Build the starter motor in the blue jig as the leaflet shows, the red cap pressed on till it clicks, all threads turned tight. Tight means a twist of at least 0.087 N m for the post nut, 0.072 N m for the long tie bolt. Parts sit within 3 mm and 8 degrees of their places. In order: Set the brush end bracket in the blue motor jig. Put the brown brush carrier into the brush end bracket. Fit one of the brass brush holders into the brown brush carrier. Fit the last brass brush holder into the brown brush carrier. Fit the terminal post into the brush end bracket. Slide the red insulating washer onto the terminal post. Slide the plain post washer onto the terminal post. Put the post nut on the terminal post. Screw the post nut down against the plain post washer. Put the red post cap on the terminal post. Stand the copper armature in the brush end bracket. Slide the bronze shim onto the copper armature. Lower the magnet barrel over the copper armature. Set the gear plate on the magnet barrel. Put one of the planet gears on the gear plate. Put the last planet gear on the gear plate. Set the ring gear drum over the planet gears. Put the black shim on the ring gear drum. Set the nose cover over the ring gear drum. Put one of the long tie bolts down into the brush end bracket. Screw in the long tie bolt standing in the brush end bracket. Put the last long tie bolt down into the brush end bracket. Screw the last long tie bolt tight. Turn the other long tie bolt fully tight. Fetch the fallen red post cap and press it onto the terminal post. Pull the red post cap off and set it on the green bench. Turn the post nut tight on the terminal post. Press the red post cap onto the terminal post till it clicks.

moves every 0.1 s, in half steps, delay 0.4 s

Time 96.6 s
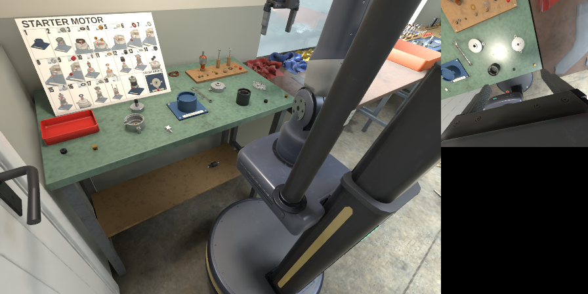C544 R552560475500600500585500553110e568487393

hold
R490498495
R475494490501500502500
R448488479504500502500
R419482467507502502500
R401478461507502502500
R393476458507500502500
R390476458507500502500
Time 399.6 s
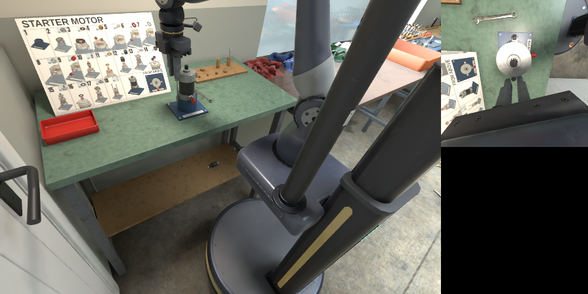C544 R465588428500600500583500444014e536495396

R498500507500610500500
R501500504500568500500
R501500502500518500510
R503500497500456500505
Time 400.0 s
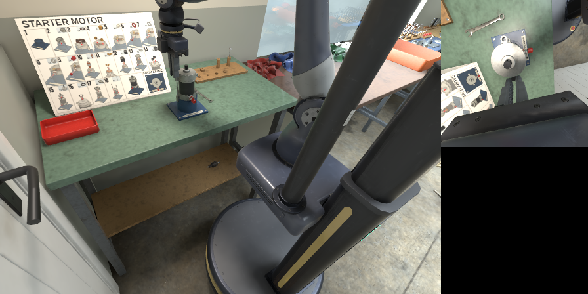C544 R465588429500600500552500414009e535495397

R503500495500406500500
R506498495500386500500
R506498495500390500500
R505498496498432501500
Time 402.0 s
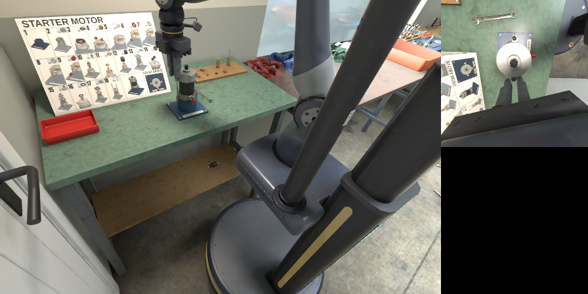C544 R465588428500600500582500443014e535495397

R498500507500608500500
R501500504500570500500
R501500502500526500500
hold
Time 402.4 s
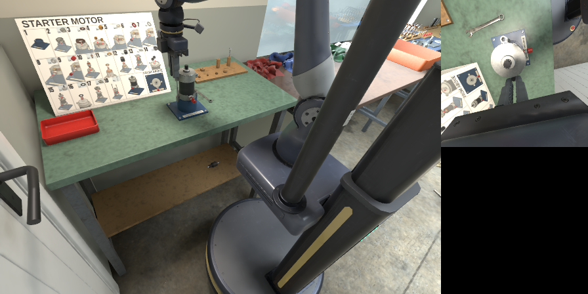C544 R465588429501600500552499414009e535495397

hold
hold
R503500497500450500505
R505500493500402500500
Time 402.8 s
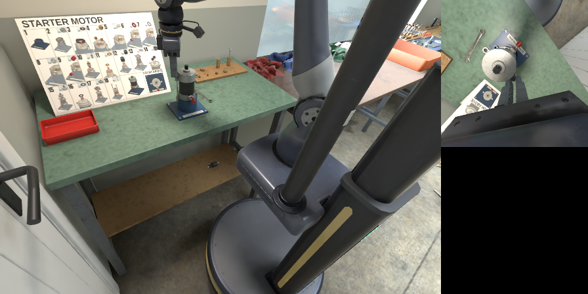C544 R465588429501600499512499401009e534495397

R508498493498382501500
R509498495498392501500
R506498498501432502500
R502498499500484500492
R498498501500544500500
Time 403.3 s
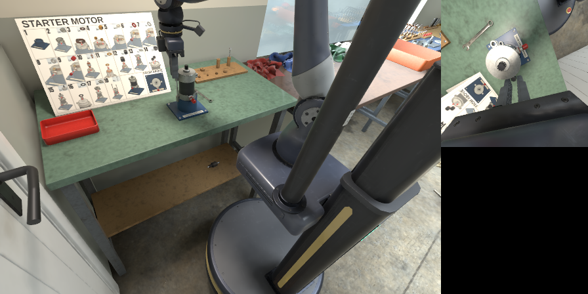C544 R465589429501600500547499412014e535495397

R498500504500594500500
R498500507500616500500
R501500507500608500500
R501500504500568500500
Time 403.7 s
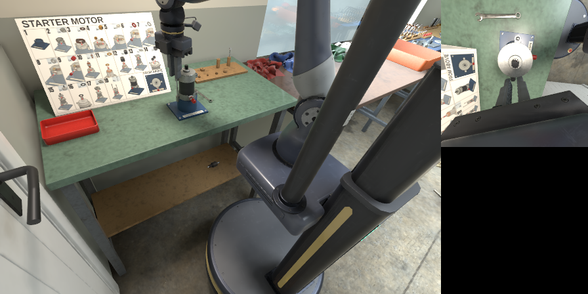C544 R466588428501600500584499445012e536494396

R503500503500518500510
R503500497500454500505
R506500495500406500500
R506500495500386500500
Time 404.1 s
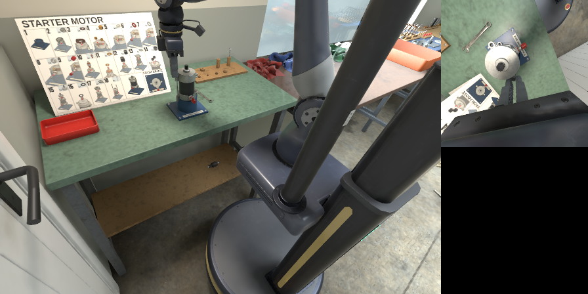C544 R465588429501600499524499403009e535495397

R507500496500390500500
R506500498498430501500
R504500499498482501493
R500498503500546500500
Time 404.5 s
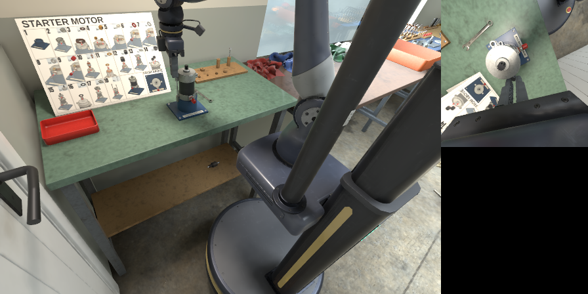C544 R465588429501600499547499412009e535495397

R498498504500594500500
R498498507500616500500
R498498507502608499497
R501498504502570499500
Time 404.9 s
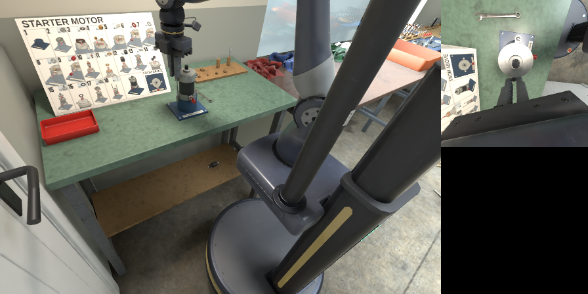C544 R466588428500600499584499445010e536494397

R501498502500518500505
R503498497500456503500
R505498493501406502500
R506498492500384500500
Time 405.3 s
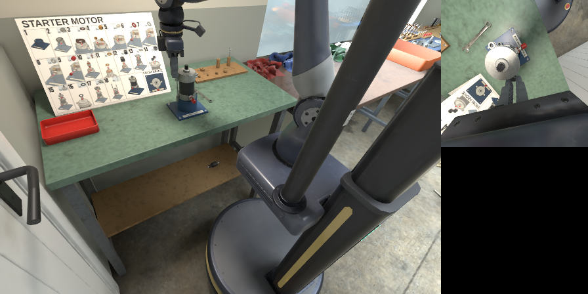C544 R465588429501600499523499403009e535495397

R506500495500390500500
R506500498500430500500
R504500499500484500492
R500500503500546500500
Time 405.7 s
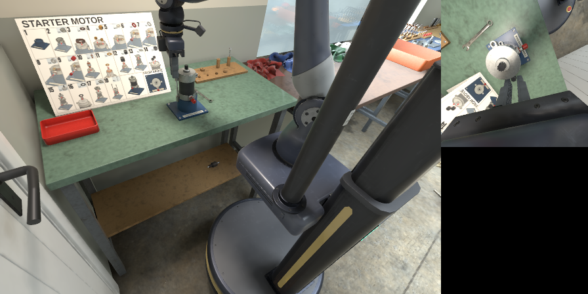C544 R465588429500600500547500412014e535495397

R497498505500594500500
R498498507500616500500
R500498506500608500500
R501498504500568500500
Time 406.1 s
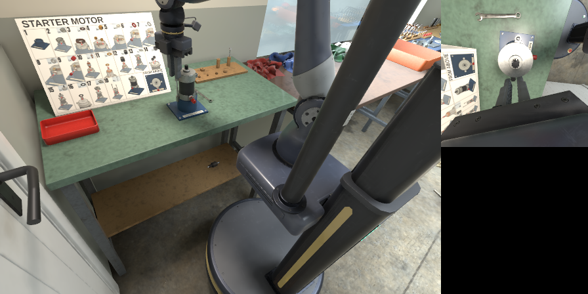C544 R466588428501600500584500445013e536494396

R501498502500518500505
R503498497500456500500
R505498496501406502500
R506500495500386503500
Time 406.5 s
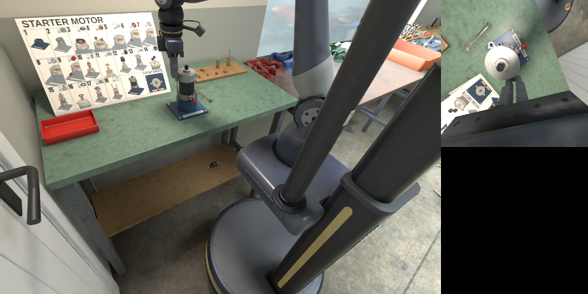C544 R465588429501600499524499403009e535495397

R508500493498390501500
R505500496500430500500
R502498499500484500492
R500498503500546500500
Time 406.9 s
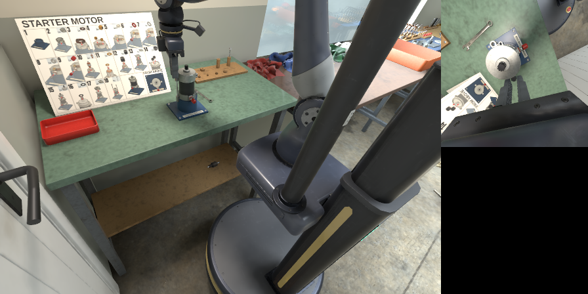C544 R465588429501600500546500411014e535495397

R500498506500594500500
R498498507500614500500
R501498507500610500500
R501498504500568500500
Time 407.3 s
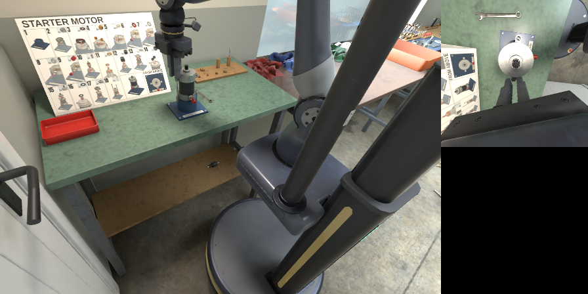C544 R465588428500600500584500445010e536494396

R503498503500524500500
hold
hold
hold
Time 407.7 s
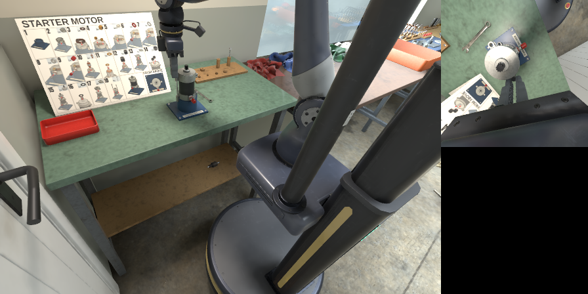C544 R465589429500600499523499403009e535495397

R503498497500450500505
R506498495500400500500
R508498493500384500500
R508500493500390500500
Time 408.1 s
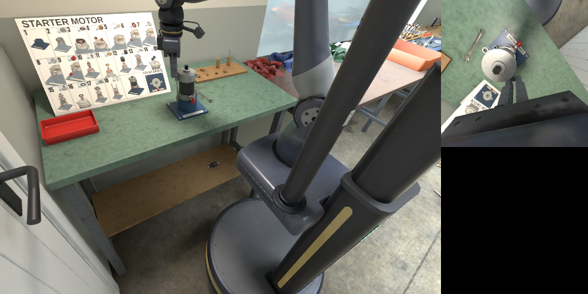C544 R465589429500600499512499401009e535495397

R505500496500430500500
R502498499500484500492
R500498503500546500500
R498500504500594500500
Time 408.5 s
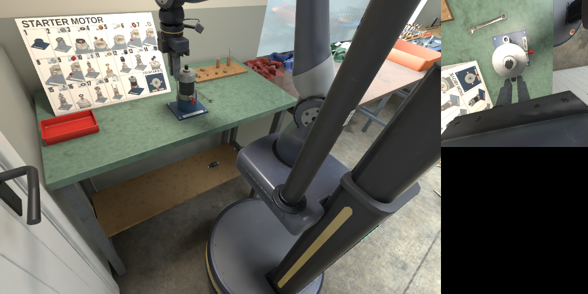C544 R465588428501600500573499431014e535495397

R500500506500614500500
R500500506500610500500
R501500504500568500500
R501500502500518500505
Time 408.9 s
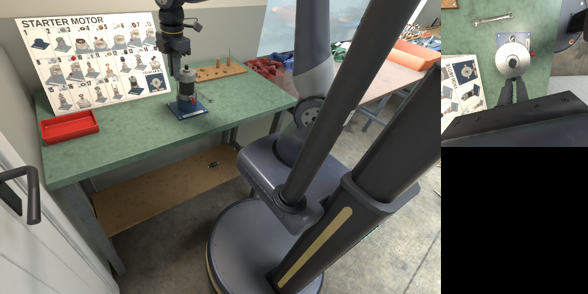C544 R465588428501600500569499427009e535495397

R503500497501454502500
R503498495501406502500
R508498493500384500500
R508498493500390500500
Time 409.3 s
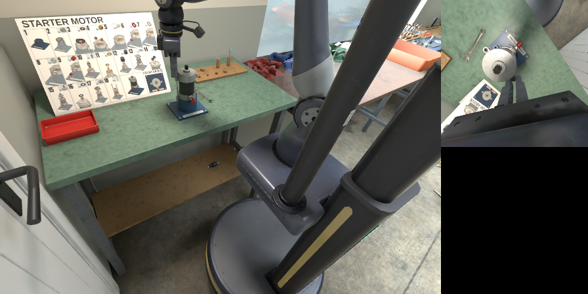C544 R465588429501600499513499401010e535495397

R505498496498430501500
R503498500500484500492
R500500503500546500500
R498500504500594500500
